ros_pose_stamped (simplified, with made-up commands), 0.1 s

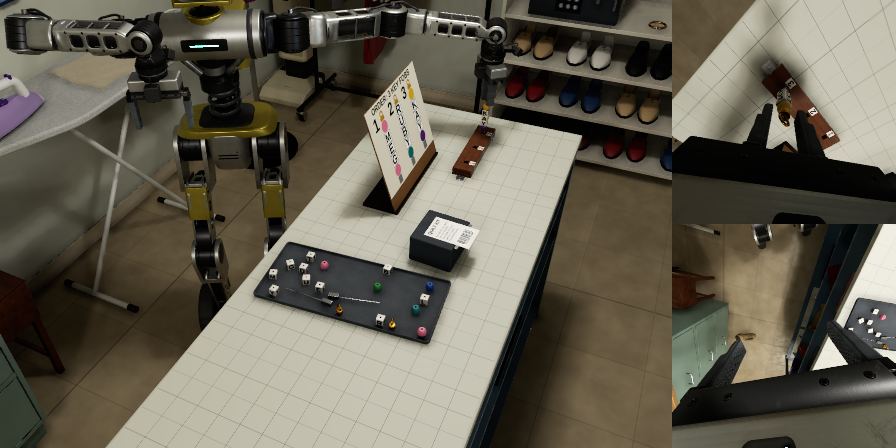R 357 -69 332, 0 0 -100, 0 100 0, 110. L -32 777 143, 0 0 -100, 98 19 0, 30. Base. Camera 1679 347 1113, -77 -2 -64, 1 100 -4
right_pose: {position: {x: 0.3571, y: -0.0694, z: 0.3319}, orientation: {x: 0.000, y: 1.000, z: 0.000, w: 0.000}}
right_gripper: {position: 0.1100}
left_pose: {position: {x: -0.0319, y: 0.7768, z: 0.1430}, orientation: {x: 0.637, y: 0.771, z: 0.002, w: 0.000}}
left_gripper: {position: 0.0303}
base: {forward: 0.0000, left: 0.0000, turn_left: 0.000}

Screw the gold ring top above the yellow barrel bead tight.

left_pose: {position: {x: -0.0319, y: 0.7768, z: 0.1430}, orientation: {x: 0.435, y: 0.900, z: 0.002, w: 0.000}}
